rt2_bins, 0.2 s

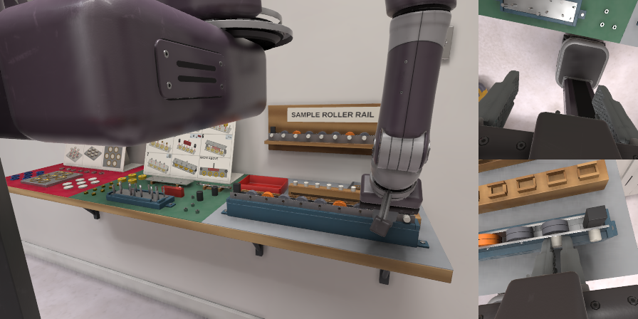R 396 -373 61, 61 0 -79, -1 -100 0, 12. L 332 252 310, 0 0 -100, 0 -100 0, 94. Base. Camera -198 -317 326, 88 40 -24, 41 -91 -4

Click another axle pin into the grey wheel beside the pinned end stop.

0 127 128 128 128 128 128 255 128 128 128 128 128 128 0 128 128 128
